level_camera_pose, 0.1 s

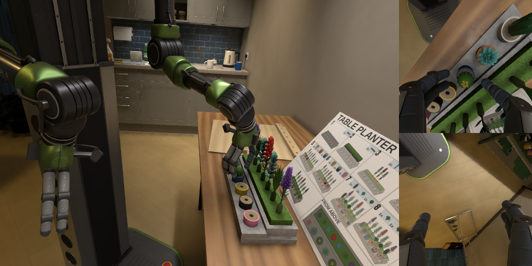R -281 334 344, -9 93 -35, 62 -22 -76, 126, tips 0 -75 146, 12 74 147, -12 74 147. L 152 373 598, -3 100 0, 77 2 64, 57, tips 0 38 145, 12 -37 146, -12 -37 146. Base. Camera 453, 3 40 92, 100 -6 0
R430584336491593465562478424126t500500500i500500500m500500500 L538593399497600500577502564057t500500500i500500500m500500500 B500500500

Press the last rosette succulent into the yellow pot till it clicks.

L538586402498600500575501566057
